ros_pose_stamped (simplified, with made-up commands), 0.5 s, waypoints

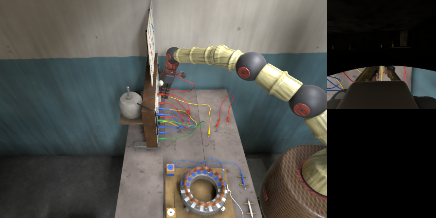R 724 -495 85, 20 3 -98, 10 -100 -1, 9. Base. Camera 596 461 984, 10 -68 -73, -99 -11 -3
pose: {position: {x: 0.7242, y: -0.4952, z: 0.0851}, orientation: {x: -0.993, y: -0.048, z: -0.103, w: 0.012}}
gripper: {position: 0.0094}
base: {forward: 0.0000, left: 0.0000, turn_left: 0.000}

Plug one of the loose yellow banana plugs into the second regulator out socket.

pose: {position: {x: 0.7238, y: -0.4958, z: 0.0838}, orientation: {x: -0.993, y: -0.048, z: -0.104, w: 0.011}}
gripper: {position: 0.0246}
base: {forward: 0.0007, left: -0.0001, turn_left: 0.001}
